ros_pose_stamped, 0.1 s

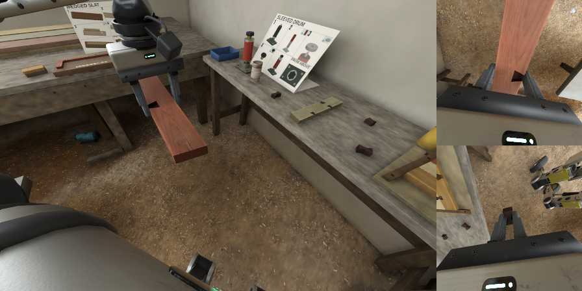R 337 -271 1037, 0 0 -100, -89 46 0, 15. L 341 269 1036, 0 0 -100, -81 58 0, 57. Base. Head 24 48. Camera 111 33 1243, 61 27 -74, 41 -91 0
right_pose: {position: {x: 0.3370, y: -0.2708, z: 1.0371}, orientation: {x: -0.520, y: 0.854, z: 0.000, w: 0.002}}
right_gripper: {position: 0.0152}
left_pose: {position: {x: 0.3409, y: 0.2688, z: 1.0358}, orientation: {x: 0.458, y: -0.889, z: 0.001, w: 0.002}}
left_gripper: {position: 0.0569}
base: {forward: 0.0000, left: 0.0000, turn_left: 0.000}
head: {pan: 0.419, tilt: 0.837}

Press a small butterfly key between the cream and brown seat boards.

right_pose: {position: {x: 0.3375, y: -0.2714, z: 1.0365}, orientation: {x: -0.520, y: 0.854, z: 0.001, w: 0.002}}
right_gripper: {position: 0.0000}
left_pose: {position: {x: 0.3409, y: 0.2688, z: 1.0368}, orientation: {x: 0.457, y: -0.889, z: 0.000, w: 0.002}}
left_gripper: {position: 0.0465}
base: {forward: 0.0147, left: 0.0000, turn_left: -0.039}
